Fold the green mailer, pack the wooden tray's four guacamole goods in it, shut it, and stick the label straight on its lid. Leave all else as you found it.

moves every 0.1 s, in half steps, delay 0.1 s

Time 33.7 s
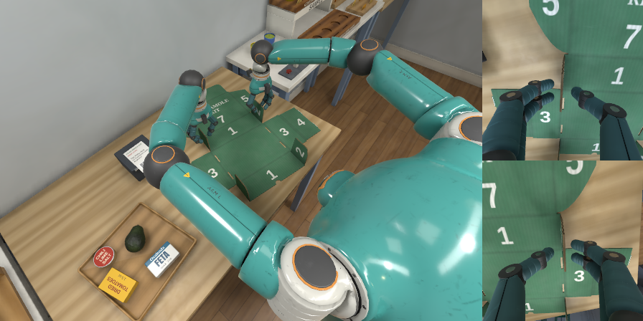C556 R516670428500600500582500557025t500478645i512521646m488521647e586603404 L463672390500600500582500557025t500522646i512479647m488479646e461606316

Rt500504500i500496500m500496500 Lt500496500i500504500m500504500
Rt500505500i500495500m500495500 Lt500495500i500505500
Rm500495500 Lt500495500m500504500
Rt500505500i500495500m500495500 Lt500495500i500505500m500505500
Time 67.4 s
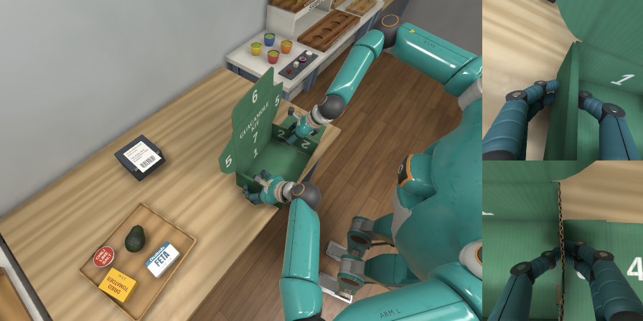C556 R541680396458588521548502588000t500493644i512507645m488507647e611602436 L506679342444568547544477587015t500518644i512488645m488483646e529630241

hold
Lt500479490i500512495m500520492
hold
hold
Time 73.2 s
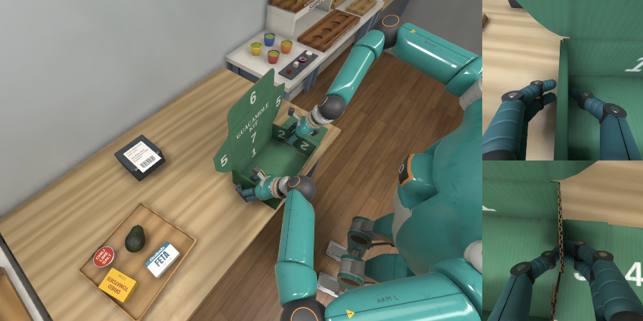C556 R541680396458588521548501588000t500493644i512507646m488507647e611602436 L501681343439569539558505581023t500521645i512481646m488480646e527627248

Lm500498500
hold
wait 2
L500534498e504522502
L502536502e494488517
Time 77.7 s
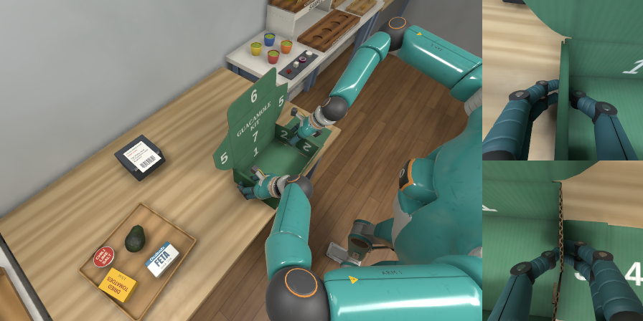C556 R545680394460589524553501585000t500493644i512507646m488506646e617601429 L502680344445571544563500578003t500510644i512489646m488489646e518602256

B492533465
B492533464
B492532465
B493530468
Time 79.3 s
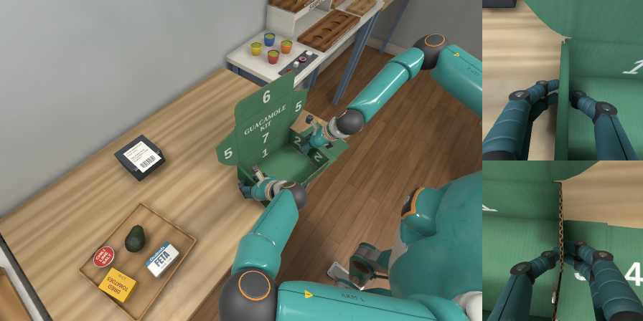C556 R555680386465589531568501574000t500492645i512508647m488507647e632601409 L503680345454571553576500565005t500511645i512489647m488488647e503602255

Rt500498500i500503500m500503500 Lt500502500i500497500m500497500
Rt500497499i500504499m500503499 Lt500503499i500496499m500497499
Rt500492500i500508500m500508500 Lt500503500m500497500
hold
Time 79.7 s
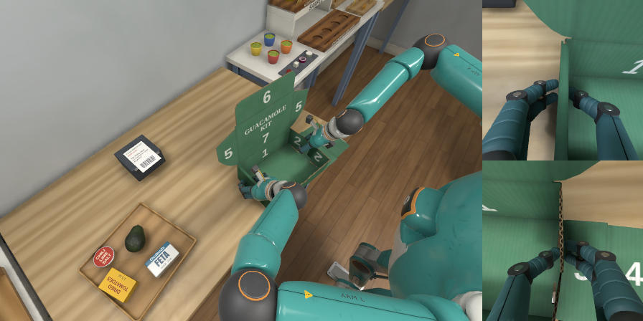C556 R555680386465589530568501574007t500487644i512512646m488511646e632601409 L503680345454571553576500565012t500514645i512485646m488485646e503602255

Rt500495501 Lt500502500
Ri500502500 Lt500502500i500499500m500499500
Rt500499501 Lt500502500
R500484500502502502500t500491500i500509500m500509500 Lt500510501i500491500m500491500
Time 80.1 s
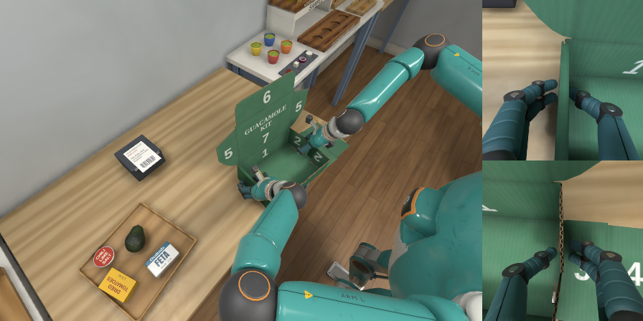C556 R555680386465589530568501574017t500482646i512517647m488517647e632601409 L503680345454571554576500565016t500517645i512484646m488484646e503602255

R500460500506506503500t500489500i500511500m500511500 Lt500518501i500483500m500483500
R500436498509510505500m500510500 Lt500525500i500476500m500476500
R500422498509512507500t500495500 Lt500522500i500478500m500477500
R512420503499514512500 L502502500496500498500i500485500m500485500
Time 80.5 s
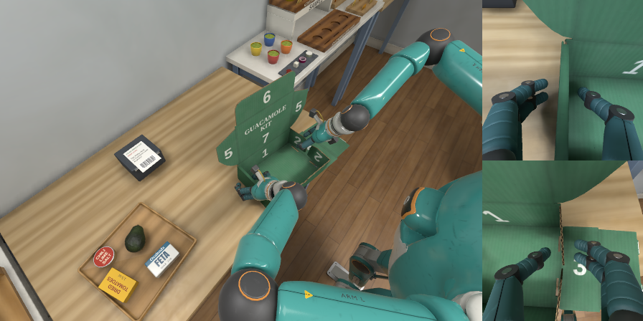C556 R555669386464586536571500570037t500472646i512527647m488526647e632598408 L503680345454571554576500565053t500536646i512466647m488466647e503602255

R531426509484512518500e572460517 L506502499489500493500t500507500
R556450517462508522500e631474528 L510500501485500491500
R578478521440504524500e681492523 L510500501485500491500
R584496522432502524500e689502504 L510500501487500491500
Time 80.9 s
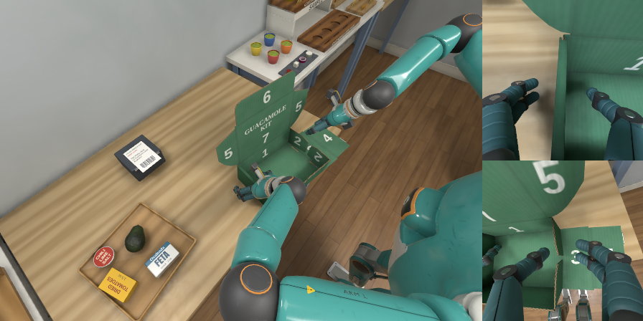C556 R566656389453586517575529560040t500471646i512528647m488528647e658590412 L505681345458578547576502565074t500546646i512455647m488455647e504599258

R574504517440500524500e657498485 L508502497489500491500
R561506512452500521500 L504500498489500493500
R557506511455500516500 L502502500491500495500
R551508511461500516500 L504502502492500497500
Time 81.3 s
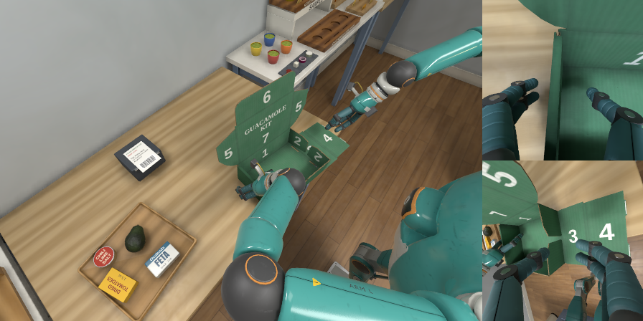C556 R580656391439578485567561542040t500471646i512528647m488528647e687589408 L506681345462583541576503565074t500546646i512455647m488455647e504596261

R541512508473502517500 L504500500494500497500
R536518503481502516500 L504500500494500497500
R534520499483502516500 L502502498496498496500
R534518501485504515500 L502500500496500496500
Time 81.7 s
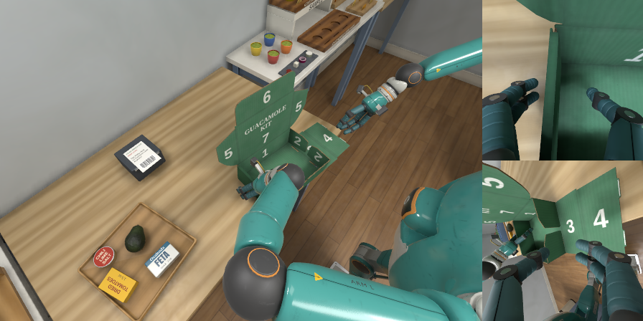C556 R589659393429566475559575529040t500471646i512528647m488528647e697589403 L507681345464586537576504565074t500546646i512455647m488455647e505595262

R534518501485504515500 L502500500494500497500
R534518501485502515500 L504500502494500497500
R532520503490504517500 L504502500496500496500
R530522501494506517500 L502500500496500496500
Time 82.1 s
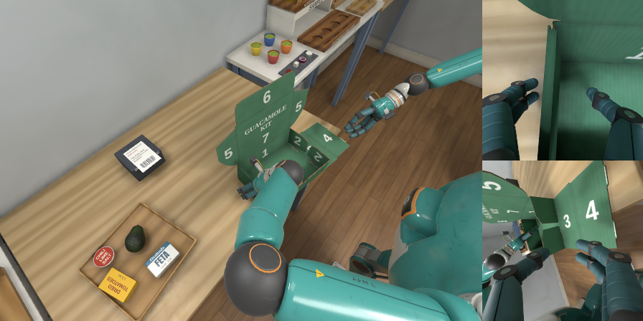C556 R596664394422555472552583520040t500471646i512528647m488528647e703589400 L508681345467588533576504565074t500546646i512455647m488455647e505594263

R530524501494506517500e517510492 L502500500494500497500
R532524501494506519500 L504500502494500497500
R536530503492508521500 L504502500496500496500
R538538502490510521500 L504502500493500495500
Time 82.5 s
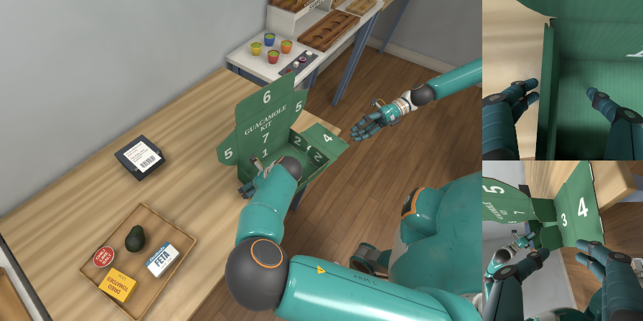C556 R603669394414544473542590514040t500471646i512528647m488528647e706591399 L509682345469590530576505565074t500546646i512455647m488455647e506594265

R546560502485516528500 L506500499489500493500
R550584499479524532500e518598504 L508502501485500491500
R536596497475530529500 L510502501483500490500
R518594494474528523500 L508502501485500491500
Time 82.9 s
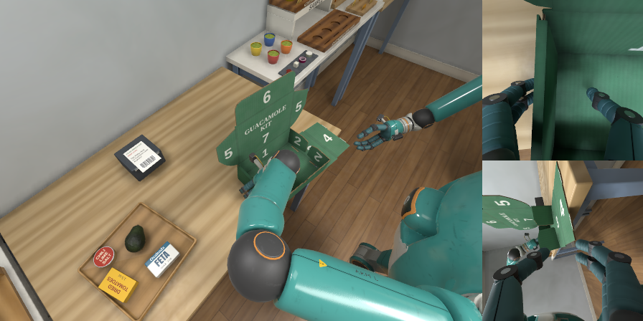C556 R612686393404522483523597495040t500471646i512528647m488528647e709610399 L510682344475595520576506564074t500546646i512455647m488455647e507593268

R503582492475522516500 L504508500
R499560492481516512500 L500512498
R499530494 L498514498
R500510498498502500500 L500514500
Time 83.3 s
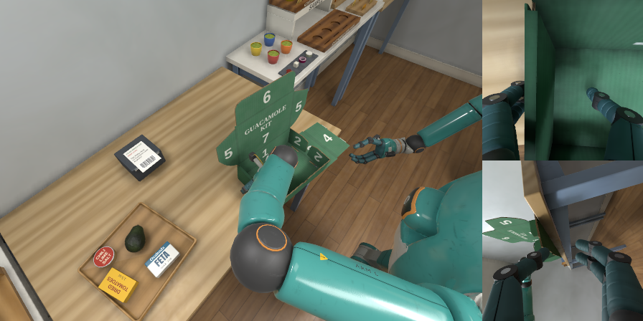C556 R613698392401510492512597480040t500471646i512528647m488528647e709629396 L511683344477596517576507564074t500546645i512455647m488455647e507594270

hold
hold
Lt500502500
hold
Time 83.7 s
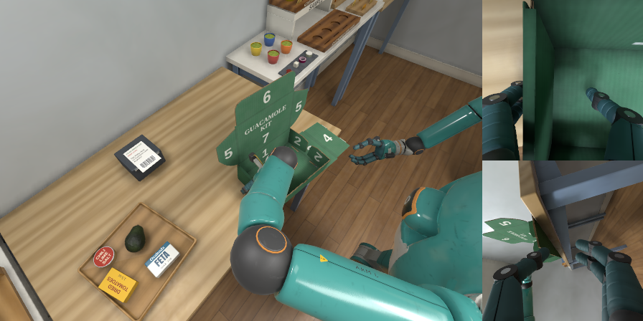C556 R613699392401511492512597480040t500471646i512528647m488528647e709629396 L511684344478596518577506564073t500545645i512455647m488455647e507594270

hold
hold
R498498504 Lt500503501
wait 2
R478504500 Lt500503501
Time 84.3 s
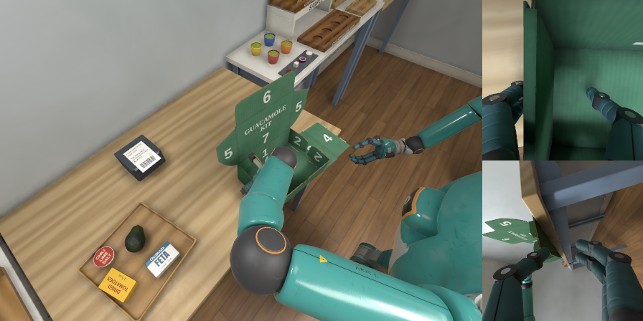C556 R613698392401511492512597480040t500471646i512528647m488528647e709629396 L511684344478596518577505564073t500546645i512455647m488455647e507594269

R454506498
R442506497
R442502497t500496500i500504500m500504500e491540491 Lt500504501
R456482498502500500500e509522487
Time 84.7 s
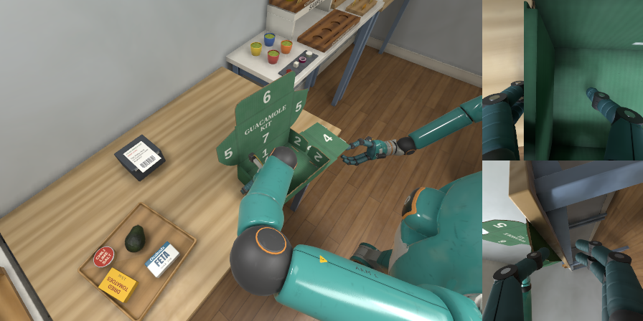C556 R603700392401511492512597480040t500471646i512528647m488528647e706633397 L511684344478596518577505564073t500546645i512455647m488455647e507594269

R472456499504498500500t500496500e519498488
R484436500506496499500t500493500i500506500m500506500e525476492 L500512500496498502500
R490428497506496501500t500492500e528468493 L500512500
R487428493508492501500e520466498 Lt500504500
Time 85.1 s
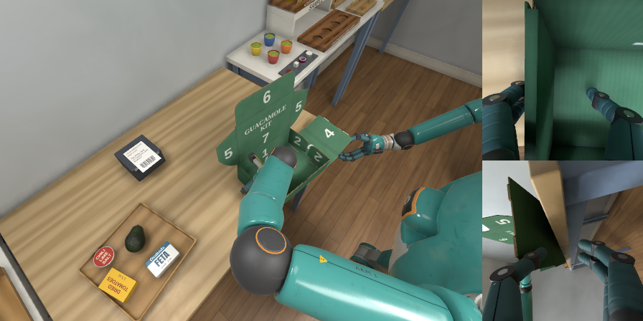C556 R597687391401511491512598484053t500464646i512534647m488534647e711632394 L511684344478596518576505564074t500546646i512455647m488455647e507594269

R479430490512488499500t500493500i500503500m500503500e510468503
R469434487516486499500t500491500i500505500m500505500e501472508
R462440481516482497500t500491499e487476515
R454444480516478497500e470472527 Lt500505500
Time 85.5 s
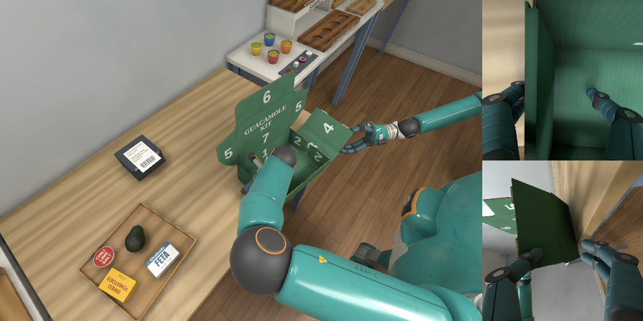C556 R591673388403514481515599496065t500457645i512539647m488539647e711626396 L511684344478596518576505564074t500546646i512455647m488455647e507594269

R448452477514476495500t500492499i500505500m500505500
R441462475511476491500t500494500
R441472473509478487500t500494500i500505500m500505500e433466540
R444482477510480483500e431466537
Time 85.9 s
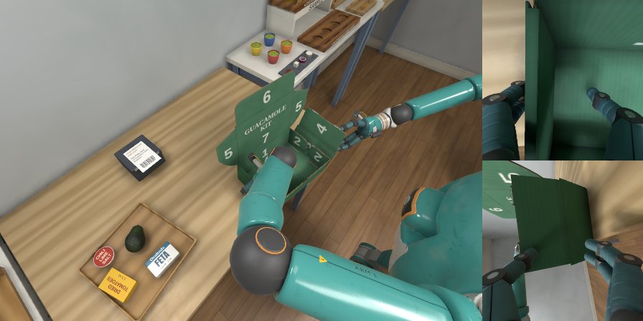C556 R579664382408522467521598508076t500450645i512543647m488543647e699618404 L511684344478596518576506564074t500547645i512455647m488455647e507594269

R446490479512482483500e429462535
R448496485515484485500t500500501e427458531
R453502486517488484500t500501501e426454525
R455506490520490482500t500502501e424446521
